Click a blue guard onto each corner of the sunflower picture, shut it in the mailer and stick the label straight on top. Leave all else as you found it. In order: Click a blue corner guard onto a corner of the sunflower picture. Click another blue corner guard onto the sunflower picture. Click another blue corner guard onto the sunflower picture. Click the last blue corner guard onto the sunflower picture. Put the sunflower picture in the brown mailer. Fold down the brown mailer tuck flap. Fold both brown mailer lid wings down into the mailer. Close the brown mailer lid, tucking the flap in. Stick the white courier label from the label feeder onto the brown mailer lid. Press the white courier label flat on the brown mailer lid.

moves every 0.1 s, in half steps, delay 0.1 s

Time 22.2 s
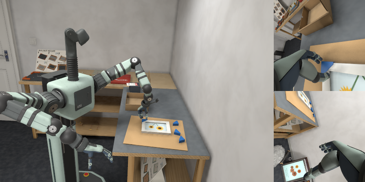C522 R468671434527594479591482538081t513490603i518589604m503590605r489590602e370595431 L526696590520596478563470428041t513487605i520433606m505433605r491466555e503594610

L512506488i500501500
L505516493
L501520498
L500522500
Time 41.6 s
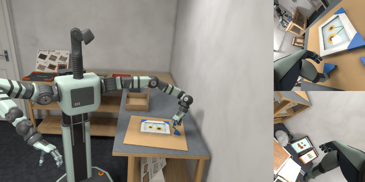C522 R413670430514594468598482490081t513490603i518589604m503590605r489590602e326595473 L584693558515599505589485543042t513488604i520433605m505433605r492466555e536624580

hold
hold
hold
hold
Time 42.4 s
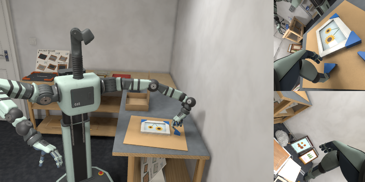C522 R413671430514594468598482490081t513490603i518589604m503590605r489590602e326595473 L584693557513599505591486538042t513488604i520433605m505433605r492466555e536625579

L494518499t500498500i500503500m500502500
L495538495500498498500t500494500i500505500m500506500
L495540495i500505500m500506500
L497532497i500505500
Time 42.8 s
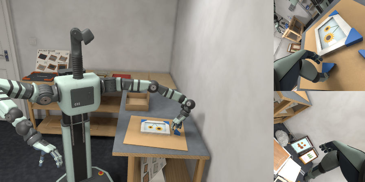C522 R413671430514594468598482490081t513490603i518589604m503590605r489590602e326595473 L583700556513599505591486539034t513484604i520437605m505437605r492466555e536628577

L496518499t500496500i500505500m500505500
L498508501t500496500i500505500
L498500501500500500500t500500499i500501500m501500500
Lt500497499i500501499m500500499r500500499
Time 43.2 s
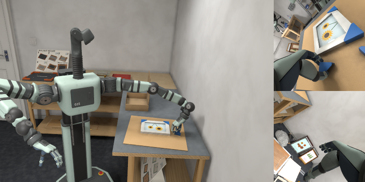C522 R413671430514594468598482490081t513490603i518589604m503590605r489590602e326595473 L583702556513599505591486539029t513482605i520441606m505441605r492466555e536630577

Lr500500498
Lt500495500i499502500m500502500
Lr500500498
Lt501496500i499503500r500500498
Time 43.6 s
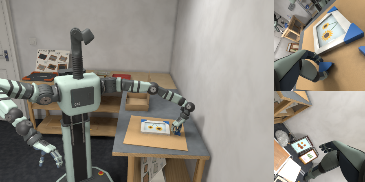C522 R413671430514594468598482490081t513490603i518589604m503590605r489590602e326595473 L584702556513599505591486539029t512482604i520440606m505440605r492466553e536630577

hold
hold
L496484501
L491468502499500498500
L480464499498498493500t500496499
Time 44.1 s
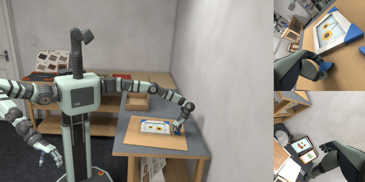C522 R413671430514594468598482490081t513490603i518589604m503590605r489590602e326595473 L583700556513599505591486539026t513480604i520442605m505441605r492466552e536627578

L465468500494498490500i500502500m500502500e498450501
L457470498492498490500t499501500i501500500m500501500r500500504e495444486
L449476498492496492500t499500500r500500503
L447482499492494492500t500499500i500501500m500501500r500500501
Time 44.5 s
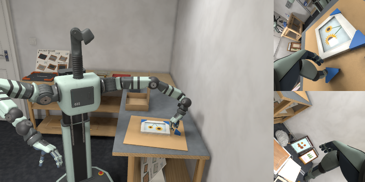C522 R413671430514594468598482490081t513490603i518589604m503590605r489590602e326595473 L577694555520598501589481541022t513478604i520444605m505443605r492466554e534614574

L446482501492494492500r500500498
L448484503492494492500t500498500
L448486503492494492500t500501501i500499500m500499500r500500502
L432490502493490494500m500499500e464450446
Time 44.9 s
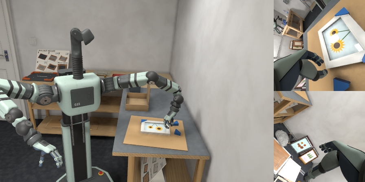C522 R413671430514594468598482490081t513490603i518589604m503590605r489590602e326595473 L567691555527596497586478546020t513477604i520445605m505444605r492466553e529602558

L440496502497492497500e472458464
L467498502i500499500
L491500502
hold
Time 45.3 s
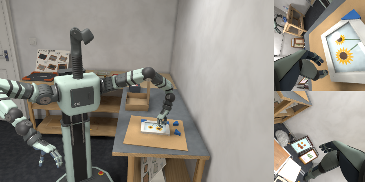C522 R413671430514594468598482490081t513490603i518589604m503590605r489590602e326595473 L558690555530595495583477550023t513478605i520443605m505443605r492466556e525597553

L506500501t500502500i500498500m500499500
L529502501501502502500t500505500i500495500m500495500e515506532
L551508500503506505500t500509500i500492500m500492500e528518563
L566510500506508508500t500510500i500490500m500490500e534534579
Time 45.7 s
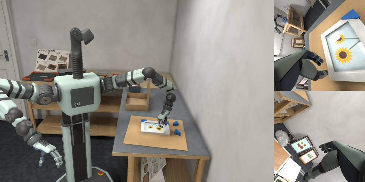C522 R413671430514594468598482490081t513490603i518589604m503590605r489590602e326595473 L562690555528596496584477549028t513481605i520440605m505440605r492466556e528598560

L568510500508508510500e534554580
L566510498508508510500e530572578
L564508499510506509500
L558504500510504509500
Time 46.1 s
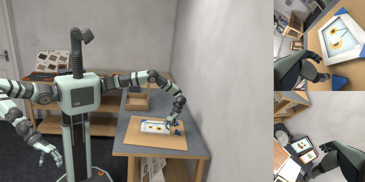C522 R413671430514594468598482490081t513490603i518589604m503590605r489590602e326595473 L576693554520598500589482543045t512489605i520432605m506432605r492466556e534613576

L553500501510504509500
L537498501506504510500
L515498499
L500498498
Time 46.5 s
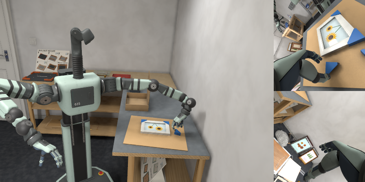C522 R413671430514594468598482490081t513490603i518589604m503590605r489590602e326595473 L585694555513599505591486539045t512490605i520432605m506432605r492466556e536627577

hold
hold
hold
hold
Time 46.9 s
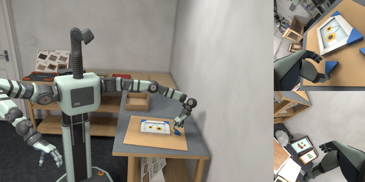C522 R413671430514594468598482490081t513490603i518589604m503590605r489590602e326595473 L585694555513599505591486539045t512490605i520432605m506432605r492466556e536627576

hold
hold
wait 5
L492506506500498500500t500496500i500503500m500503500
L487514509t500494500i500507500m500507500
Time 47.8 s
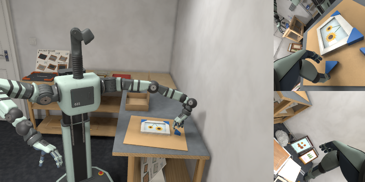C522 R413671430514594468598482490081t513490603i518589604m503590605r489590602e326595473 L585695555513599505591486539045t512489605i520432605m506432605r492466556e536627577

L487524509t500494500i500510500m500510500
L490528506t500495500i500505500m500505500
L495528503t500496500i500505500m500505500
L495524503t500496500i500503500m500503500
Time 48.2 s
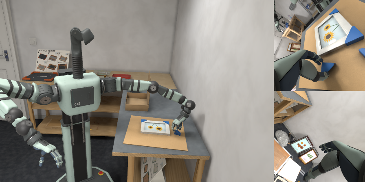C522 R413671430514594468598482490081t513490603i518589604m503590605r489590602e326595473 L584701556513599505591486540030t513483605i520440605m505440605r492466556e536629577

L496514501t500498500i500501500m500501500
L496506501t500496499i500501499m500501499r500500499
Lr500500498
Li500501500m500501500
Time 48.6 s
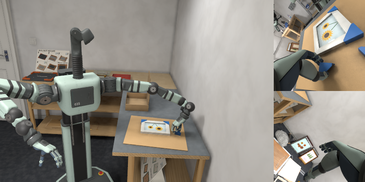C522 R413671430514594468598482490081t513490603i518589604m503590605r489590602e326595473 L584703556513599505591486540029t512483605i520441605m505441605r492466555e536630577

Lt501496499r500500497
hold
hold
L496486501
L492470500500500498500
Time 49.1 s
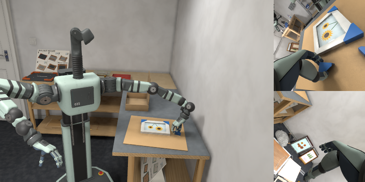C522 R413671430514594468598482490081t513490603i518589604m503590605r489590602e326595473 L584702556513599505591486540029t513483604i520441605m505441605r492466552e536629577

L480462499498498493500
L464464497494498490500t500498500i500501500m500502500
L451464498490496489500t499502501m500501500r500500504
L440470500490494489500i500499500e482404450
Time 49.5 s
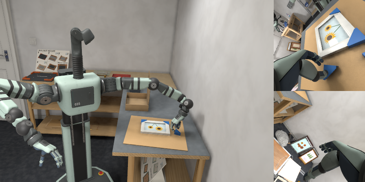C522 R413671430514594468598482490081t513490603i518589604m503590605r489590602e326595473 L579696555518598503589482541024t513479604i520442605m505443605r492466552e535615576

L434476502490494489500t500498500i500502500m500502500r500500502e471408425
L434480502491492487500t500499500i500501500m500499500r500500501
L428484501490490489500t500497500m500501500
L434490502493492494500t500499500i500499500m500499500
